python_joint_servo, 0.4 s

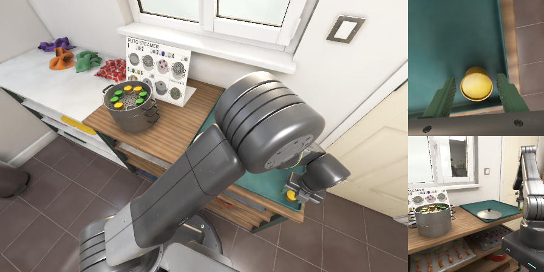R joints 135 54 72 0 54 -35, -397 -362 809, 1 0 -100, -98 19 -1, 54. Torso joints 414. Base. Camera -147 -71 1446, 21 -55 -81, -93 -36 0
arm.servo_j([2.362, 0.942, 1.265, 0.006, 0.937, -0.603])
arm.gripper.move(0.054)
torso.move(0.414)
base.move(0.000, 0.000, 0.000)

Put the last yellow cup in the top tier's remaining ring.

arm.servo_j([2.361, 0.943, 1.262, 0.006, 0.940, -0.602])
arm.gripper.move(0.033)
